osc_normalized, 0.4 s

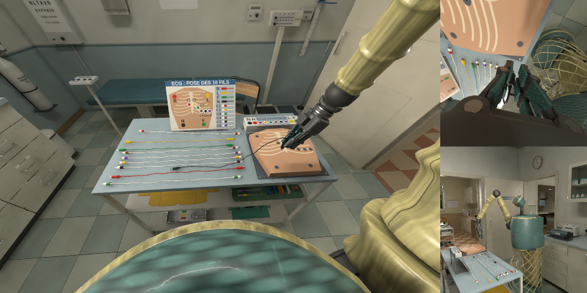R 511 -356 1023, 2 39 -92, -100 7 0, 14. Base. Head -8 47. Camera 129 -11 1456, 68 -9 -73, -14 -99 0

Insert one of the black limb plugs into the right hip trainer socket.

[0.001, 0.001, -0.268, 0.000, 0.000, 0.000, 1.00, 0.000, 0.000, 0.000, 0.000, 0.000]
